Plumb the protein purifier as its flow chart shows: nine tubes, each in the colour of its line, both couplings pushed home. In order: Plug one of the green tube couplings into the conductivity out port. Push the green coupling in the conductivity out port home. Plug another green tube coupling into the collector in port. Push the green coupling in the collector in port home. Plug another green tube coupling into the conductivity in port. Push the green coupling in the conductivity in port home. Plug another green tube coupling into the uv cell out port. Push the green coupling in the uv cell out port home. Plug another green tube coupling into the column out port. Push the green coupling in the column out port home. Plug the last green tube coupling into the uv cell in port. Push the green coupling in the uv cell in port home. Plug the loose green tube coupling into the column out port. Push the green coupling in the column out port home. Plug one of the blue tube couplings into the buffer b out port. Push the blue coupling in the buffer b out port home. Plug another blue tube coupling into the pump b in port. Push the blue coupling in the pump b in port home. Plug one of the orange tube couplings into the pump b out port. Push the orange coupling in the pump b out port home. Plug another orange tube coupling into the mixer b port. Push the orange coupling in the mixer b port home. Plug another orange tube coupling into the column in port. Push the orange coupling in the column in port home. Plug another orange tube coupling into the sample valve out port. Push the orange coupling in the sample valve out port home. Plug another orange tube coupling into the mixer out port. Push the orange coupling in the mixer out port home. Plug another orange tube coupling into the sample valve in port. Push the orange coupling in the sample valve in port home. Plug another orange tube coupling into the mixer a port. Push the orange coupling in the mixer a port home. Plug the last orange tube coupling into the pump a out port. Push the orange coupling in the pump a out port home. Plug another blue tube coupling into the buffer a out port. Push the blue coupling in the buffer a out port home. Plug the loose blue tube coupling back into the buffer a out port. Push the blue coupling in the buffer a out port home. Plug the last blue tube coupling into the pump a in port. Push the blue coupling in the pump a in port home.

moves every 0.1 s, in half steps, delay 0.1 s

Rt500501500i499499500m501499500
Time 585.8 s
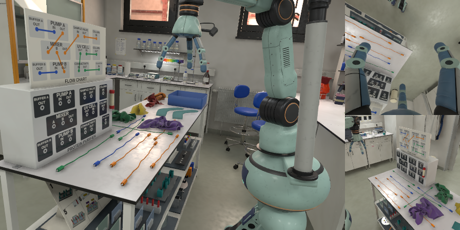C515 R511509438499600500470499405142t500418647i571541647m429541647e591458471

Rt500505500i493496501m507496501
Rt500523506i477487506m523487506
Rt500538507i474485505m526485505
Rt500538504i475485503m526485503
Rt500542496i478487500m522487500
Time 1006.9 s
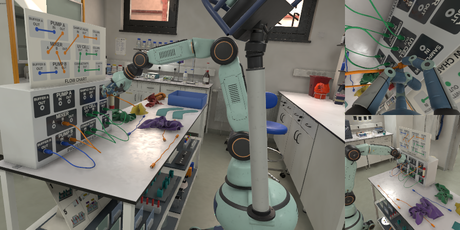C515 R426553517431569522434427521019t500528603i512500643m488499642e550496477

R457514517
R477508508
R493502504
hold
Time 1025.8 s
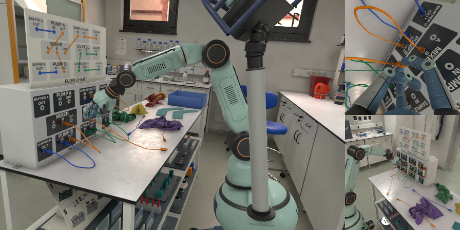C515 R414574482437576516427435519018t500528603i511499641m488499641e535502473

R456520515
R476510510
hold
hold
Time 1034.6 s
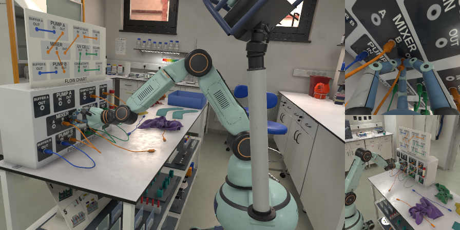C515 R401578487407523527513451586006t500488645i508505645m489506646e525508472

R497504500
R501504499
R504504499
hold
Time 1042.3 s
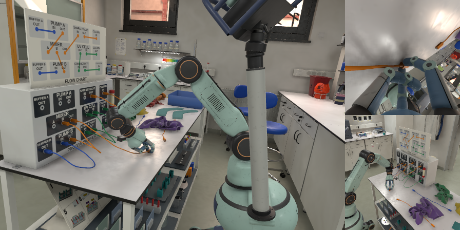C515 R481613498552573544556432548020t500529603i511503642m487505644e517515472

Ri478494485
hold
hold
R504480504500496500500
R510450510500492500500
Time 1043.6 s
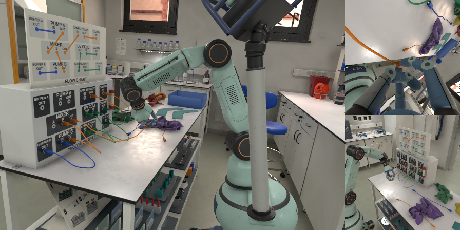C515 R477579504517574565519433572018t500529603i509499640m486498642e547496471

R469442503499450499500
R465446501500450500500
R459450501500450500500
R458454500500450500500
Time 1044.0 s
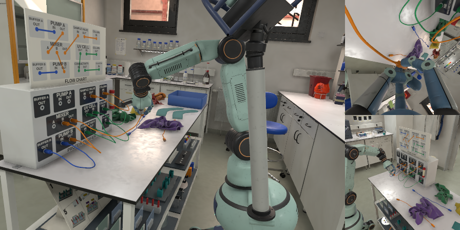C515 R471567505495574567494433574018t500529603i509499640m486498642e555494472

R453458501499450501500
R449462500499450501500
R445468501499450501500
R441472500499448499500
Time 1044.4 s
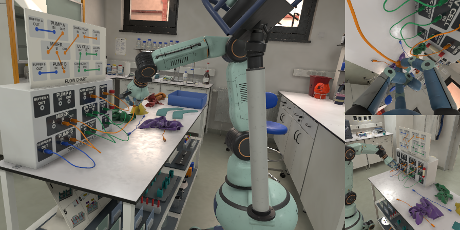C515 R460558505471575560468433567018t500529603i509499640m486498642e562492473

R436478501499448499500
R432484502499450501500
R428488504499450501500
R424492505499450501500
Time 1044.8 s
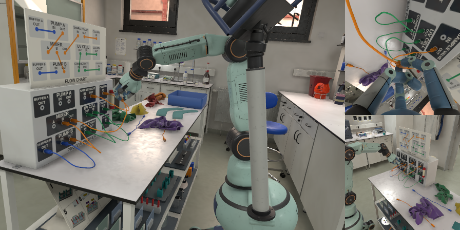C515 R446553505452575545444434550018t500529603i509499640m486498642e561492473

R419500507499454501500
R418506508499460501500
R415514511499466501500
R418518514499472501500
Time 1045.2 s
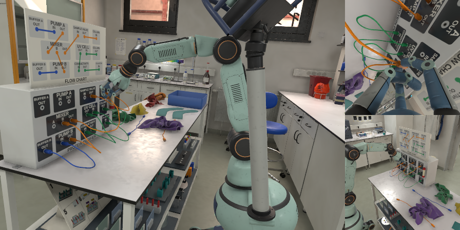C515 R428552505440575526430434529018t500529603i509499640m486498642e551495475

R432518514
R450516512500494500500
R475510506
hold
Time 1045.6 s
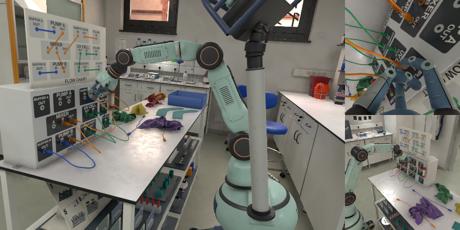C515 R413555508437576518427435520018t500529603i509499640m486498642e537501478

R500500500
hold
hold
R497502500497500494500
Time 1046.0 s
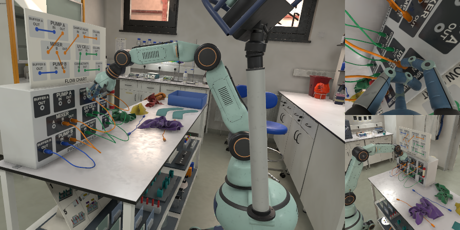C515 R412556508437575518427434520018t500529603i509499640m486498642e536502479

R497500500494496489500
R496500499494494486500
R496502499494496486500
R496502499494496486500
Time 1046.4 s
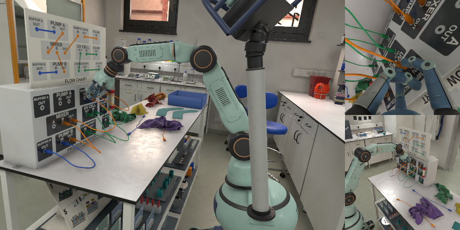C515 R412556508443581514422441520018t500529603i509499640m486497642e533504480

R496502499494496486500
R497500500496496490500
R496500501
R486500506
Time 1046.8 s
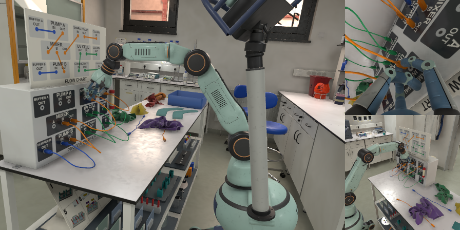C515 R411556508449586509416449519018t500529603i509499640m486497642e527508481

R472500508
R470498510
R476494507
R483494506
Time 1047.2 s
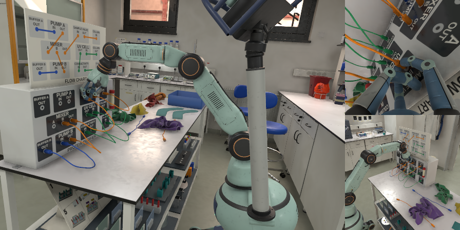C515 R407556509450586509416449519019t500529603i509497639m488492640e522512483

R486496506
hold
R494500506t500499494
R501500504t500497496m518507493
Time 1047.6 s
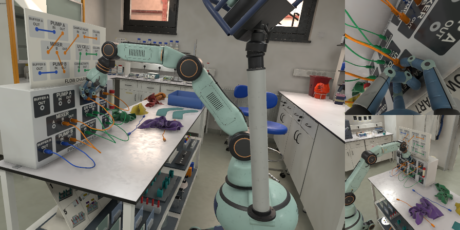C515 R406555509449586509416449519019t500528603i509497639m489489638e520514483

R508500503t500497496m517508493
R510500501t500501500i480498487
Rt500502502i480496486m518506492
hold
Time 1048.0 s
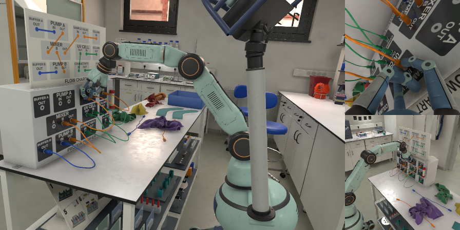C515 R407556508449586509416449519017t500526598i509500640m489491639e522512483

hold
hold
R497498511500468497500
R493496518499442493500
R489498520499456496500
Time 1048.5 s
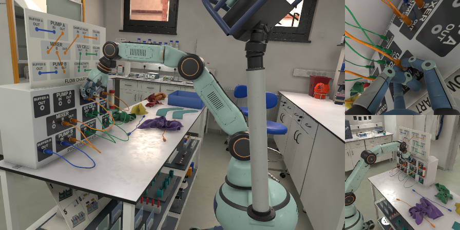C515 R407556509450586504414450511018t500527600i509500640m489490639e521513484

R484500513
Rt500501501
hold
R497502503
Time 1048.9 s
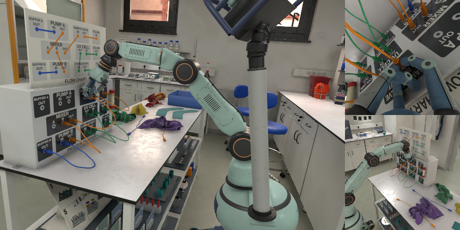C515 R406555510451587495413451496021t500528600i511497639m491486637e517518488

R506502500500496497500t500499498
R507502501t500498496
Rt500500501i480495486m517507492
hold
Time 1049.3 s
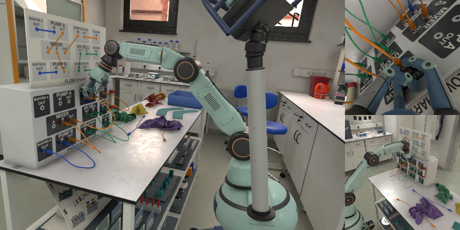C515 R407555510451587494413451495018t500527598i509501640m490489638e519516487

hold
R514504492501532504500
R527506482503560506500
R530502482503546506500
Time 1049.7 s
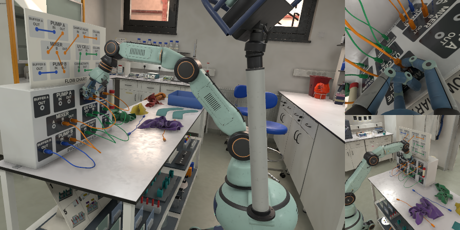C515 R408556510451587498413451502018t500528601i509502640m490490638e521514485

R518500490
R507502499
hold
hold
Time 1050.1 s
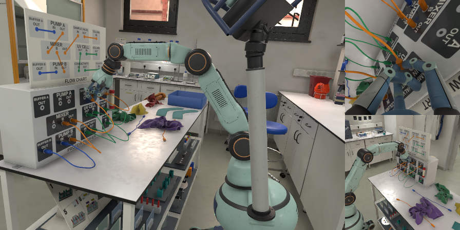C515 R412556507449586509417448519017t500528601i507504639m491490638e528507481

hold
hold
hold
hold
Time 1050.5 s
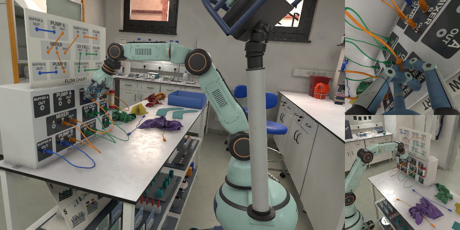C515 R412556507449586509417448519017t500528601i507504639m491490638e528507481

hold
R521496496
R547492490500502500500
R571490486501514501500
R585492484501528501500
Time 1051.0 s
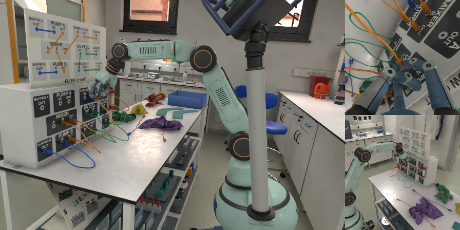C515 R419555506449585511417448521017t500528601i507504639m491490638e533504480

R586496482501538501500
R581500485503546503500
R575506488503550503500
R567510490503548503500
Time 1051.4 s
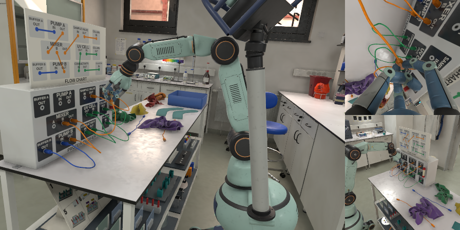C515 R437555503452584527428445543017t500528601i507504639m491490638e551495475

R562514492503550500500
R559516495503550500500
R557518495504550501500
R552522496504552501500
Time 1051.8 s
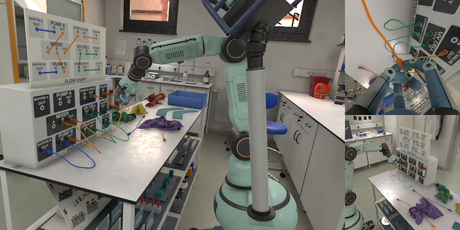C515 R451558502463582544449443565017t500528601i507504639m491490638e559493473

R550524496504552501500
R547528496506550500500
R545532497506550500500
R542536497506550500500
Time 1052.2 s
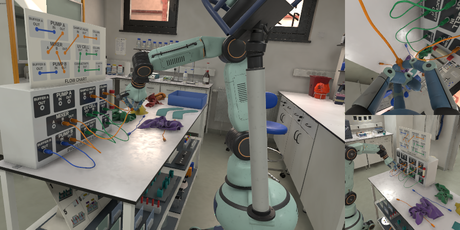C515 R462564502481580557477440576017t500528601i506504639m491490638e558493473

R540540497504552499500
R537542497504550499500
R534546497504550499500
R530548496504550499500
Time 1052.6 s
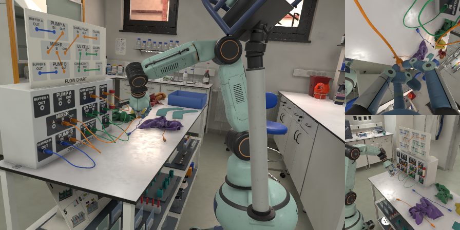C515 R471572502504578563506437578017t500528601i506504639m491490638e551495472

R527552496506550497500
R525556494504550496500
R524560493503550497500
R523568492504550499500
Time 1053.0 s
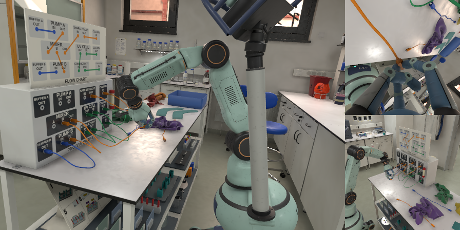C515 R478584500528576559533435568017t500528601i506504639m491490638e540499471

R520576489503550497500
R518580487503548497500
R516580487503538497500
R511578489501526499500
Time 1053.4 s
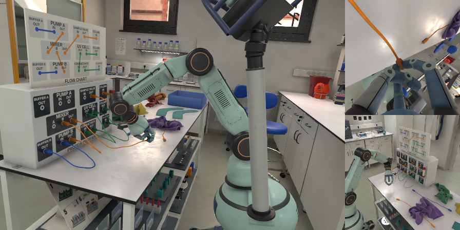C515 R483603497551573546554432549017t500528601i506504639m491490638e524510472

R506562494500512500500
R503544497
R501522499
R501508499
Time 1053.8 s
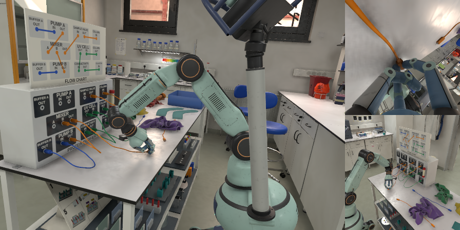C515 R484612496553573543557431545017t500528601i506505639m491490637e519514472

Rt500500501
hold
Ri500499499m495504504
Ri510506498m487507502
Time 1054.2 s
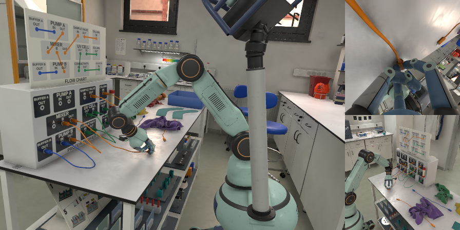C515 R484612496553573543557432546017t500528602i506505639m491490637e519514472

Ri510505498m488506500
Ri511505498m488505499
Ri515508502m486506501
Rt500500499i509505506m489512506
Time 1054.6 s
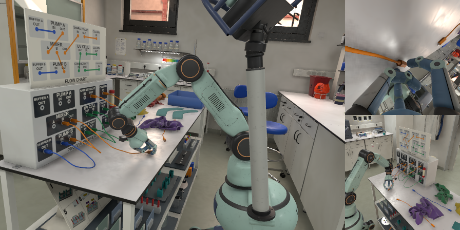C515 R484613496553573543557432546030t500528602i517511637m479497637e519514472

Ri502500505m498512507
Ri498498505m504510506
Rt500500501i499498504m505506504
hold
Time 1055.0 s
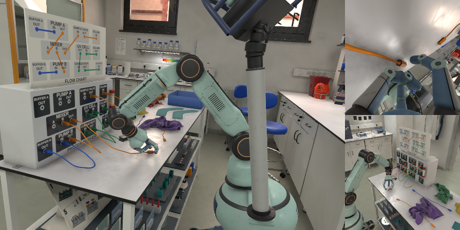C515 R484613496553573543557432546039t500528601i523514644m474510645e519514472

Ri500500502m502502501
hold
hold
R497490500500506500500
R496480501500514500500
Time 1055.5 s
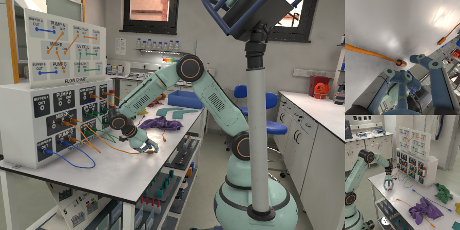C515 R484613496553573543557432546038t500528602i523514647m477513646e519514472

R493480501500528500500
R493486501500538500500
R490490501499534499500
R492492500499524499500
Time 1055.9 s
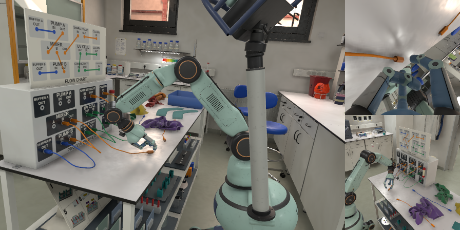C515 R482608496562573528566432531038t500528603i523514647m477513646e516516475

R496496499500512500500
hold
R500500500
hold
R497502500
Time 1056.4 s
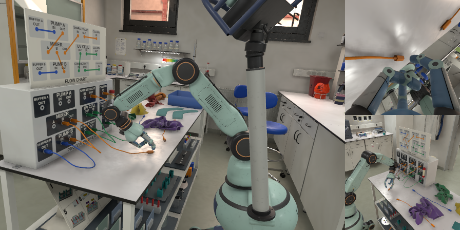C515 R482608496563573525568432528038t500528602i523514647m477513646e516517476

R492514497
R487524496500498500500
R489530497
R496526499
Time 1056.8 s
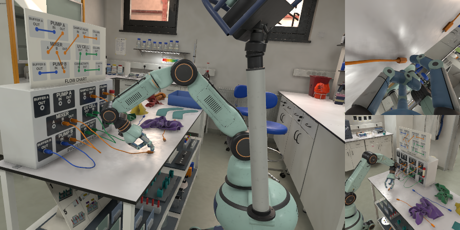C515 R480611495563573526568432528038t500528603i523514647m477513646e513520476

R500516500
hold
hold
hold
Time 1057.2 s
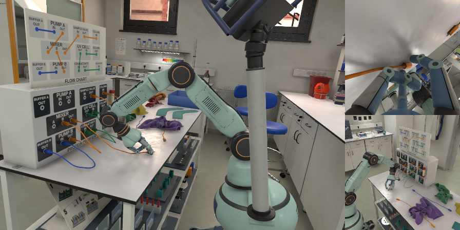C515 R480614495563573526568432528038t500528603i523514647m477513646e512521476

Ri489493501m512493500
Ri482489494m518490494
Ri480489491m519489492
Ri480486487m520487487
Ri480487486m520488486
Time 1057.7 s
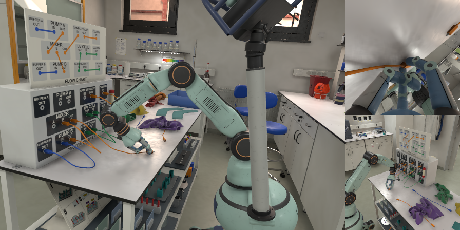C515 R480614495563573526568432528022t500528602i513507645m488507644e512520476

Ri480488486m520489486
hold
Ri480491487m519492487
hold
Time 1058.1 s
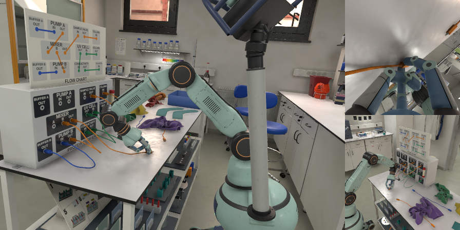C515 R480613495563573526567432528019t500528603i512504643m489503643e512520476

hold
R501482504
R504454510501496501500
R501424516500484500500
R497408517500472500500
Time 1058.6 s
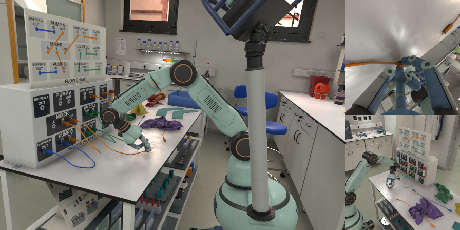C515 R480607497562573528567432530018t500528602i511498642m488498642e517516475

R489410514500460500500
R483418511500452500500
R482428510500450500500
R480436508500450500500
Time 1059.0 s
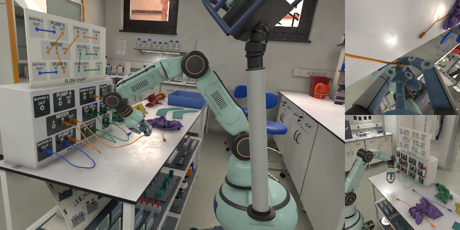C515 R478590500552574543557432546018t500528603i511498642m488498642e524509473

R477444506500450500500
R476446504500448500500
R475450503500450500500
R473450504500448500500
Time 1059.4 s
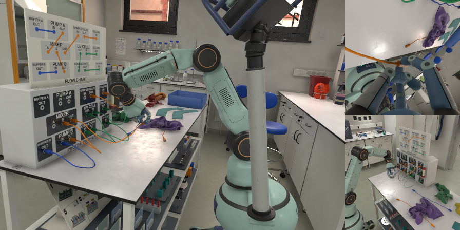C515 R472575502530574560533433566018t500528602i511498642m488498642e536501471

R472454503500450500500
R470456501500450500500
R469460500499450499500
R467462501497450500500
